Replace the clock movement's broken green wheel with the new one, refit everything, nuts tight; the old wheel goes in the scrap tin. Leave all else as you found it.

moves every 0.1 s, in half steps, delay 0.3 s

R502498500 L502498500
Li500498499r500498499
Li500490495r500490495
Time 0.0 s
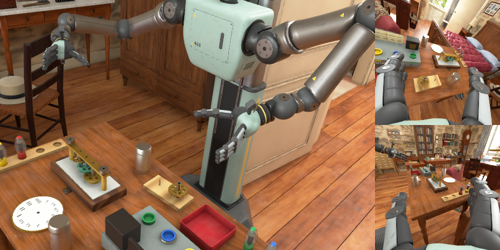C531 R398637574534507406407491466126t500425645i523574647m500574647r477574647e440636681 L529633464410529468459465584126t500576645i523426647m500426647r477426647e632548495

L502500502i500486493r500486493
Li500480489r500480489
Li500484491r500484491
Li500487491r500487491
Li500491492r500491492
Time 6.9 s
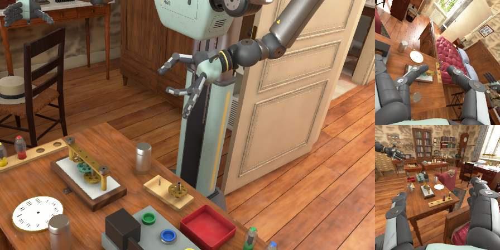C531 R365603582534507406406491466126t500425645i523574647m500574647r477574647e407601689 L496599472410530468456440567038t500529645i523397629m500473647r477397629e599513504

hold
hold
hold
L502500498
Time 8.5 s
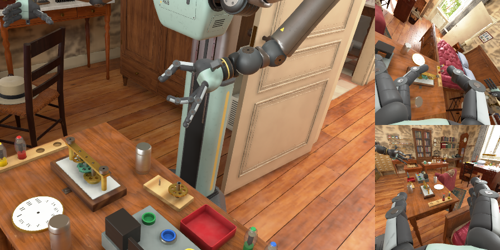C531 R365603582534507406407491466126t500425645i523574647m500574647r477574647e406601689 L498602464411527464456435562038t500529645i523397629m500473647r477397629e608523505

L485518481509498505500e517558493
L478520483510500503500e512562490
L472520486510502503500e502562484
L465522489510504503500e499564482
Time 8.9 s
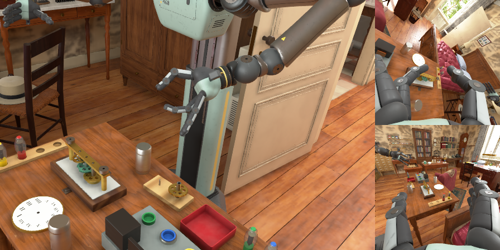C531 R365603582534507406406491466126t500425645i523574647m500574647r477574647e406602689 L495606459410526464457430557038t500529645i523397629m500473647r477397629e614537505

L457522491510506503500e489566476
L448516494510508503500e480560471
L442516497510510502500e475554468
L435512500508510499500e467550467
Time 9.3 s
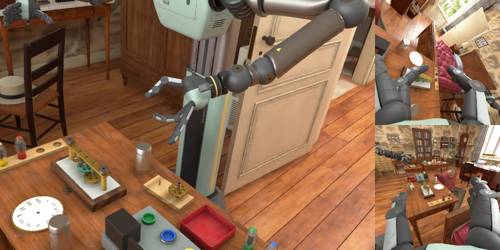C531 R365603582534507406406491466126t500425645i523574647m500574647r477574647e406601689 L489610456409526468460425553038t500529645i523397629m500473647r477397629e615548502

L430508506509512497500
L426502509507514497500
L424498511505516495500e447536460
L422492510503516492500e438518456
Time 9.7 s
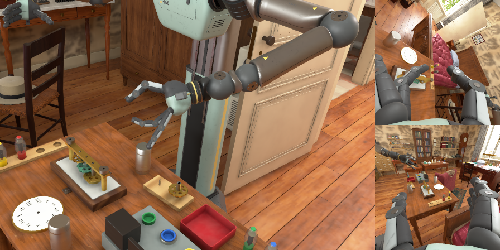C531 R365603582534507406406491466126t500425645i523574647m500574647r477574647e407601689 L473614456406528479465421551038t500529645i523397629m500473647r477397629e607562493

L419484512501516492500e432504455
L419480514500516490500e426498456
L425476513496516487500e425486460
L429474514494516487500e426476465
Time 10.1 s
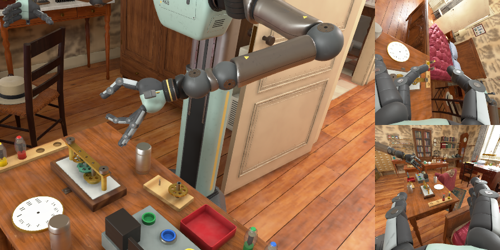C531 R365603582534507406406491466126t500425645i523574647m500574647r477574647e407601689 L458614458406532489467421552038t500529645i523397629m500473647r477397629e598567487

L437474513492516485500e426470468
L441478513491516480500e423464472
L449486515488516474500e418456477
L459500514485520467500e416446481
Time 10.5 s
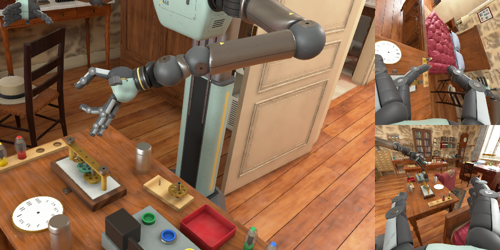C531 R364603582534507406406491466126t500425645i523574647m500574647r477574647e407601689 L441609461408540499467426558038t500529645i523397629m500473647r477397629e583564479

L476514511484522461500e411438488
L493524507483522455500e406430496
L510530502485522453500e413434503
L525528496487520453500e418440510
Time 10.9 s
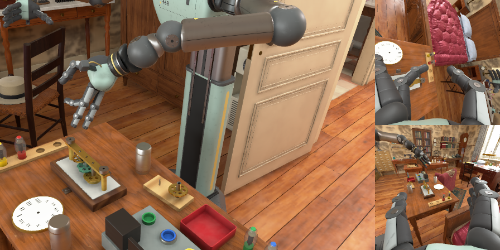C531 R364603582534507406406491466126t500425645i523574647m500574647r477574647e407602690 L431609464422562507461442571038t500529645i523397629m500473647r477397629e562552474

L538522492487516453500e423442515
L545510487489512454500e426444519
L547498483490510456500e430448524
L547490483492506462500e438454525
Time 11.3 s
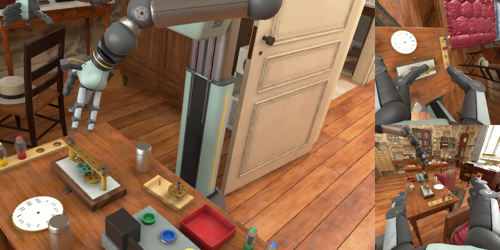C531 R364603582534507406406491466126t500425645i523574647m500574647r477574647e407602690 L436615463449586509455465582038t500529645i523397629m500473647r477397629e545538475

L545480485493504465500
L543474484495502469500
L538472488494500473500
L534470489495498477500
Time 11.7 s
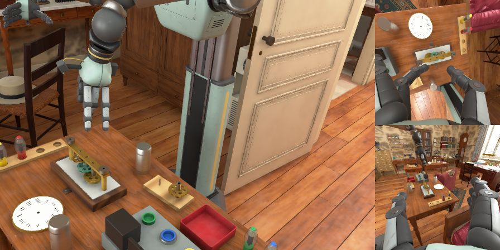C531 R364603582534507406406491466126t500425645i523574647m500574647r477574647e407602690 L445614460474596505452482586038t500529645i523397629m500473647r477397629e536530479

L528470492497498481500
L523474493496498485500
L519478497498496490500
L515484496499498492500
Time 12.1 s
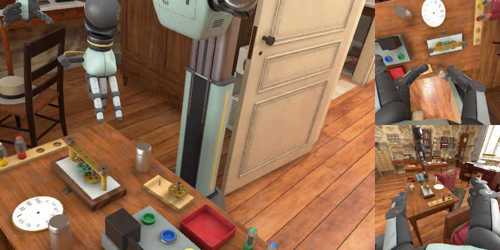C531 R364603582534507406406491466126t500425645i523574647m500574647r477574647e407602690 L452608457492600502449494586038t500529645i523397629m500473647r477397629e528522484

L510490498499500496500
L506494501
hold
hold
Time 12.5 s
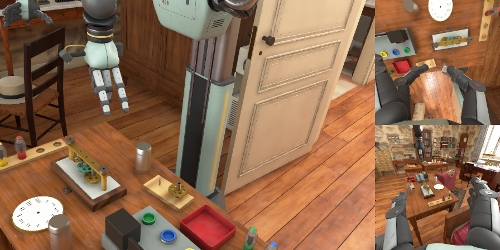C531 R364603582534507406406491466126t500425645i523574647m500574647r477574647e407602690 L456604456500600500447499585038t500529645i523397629m500473647r477397629e524519487

L504504501
L504524501
L504548499
L504572499
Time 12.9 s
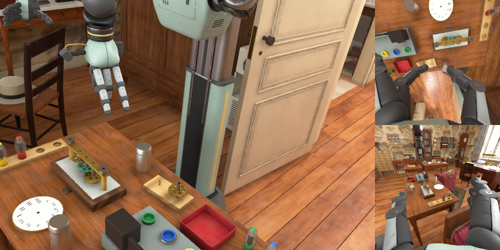C531 R364603582534507406406491466126t500425645i523574647m500574647r477574647e407602690 L456603456500600500447500585038t500529645i523397629m500473647r477397629e524518488

L506590499
L504596499
L504600499e489566478
L506602499
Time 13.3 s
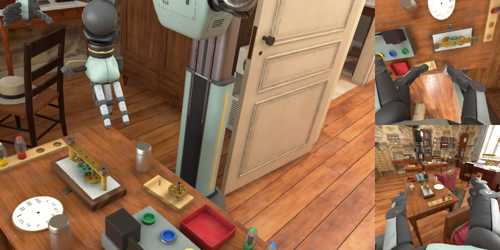C531 R364603582534507406406491466126t500425645i523574647m500574647r477574647e407602690 L456616456500600500447500585038t500529645i523397629m500473647r477397629e523523485

L507596497
L504580499
L504566501
L504544501
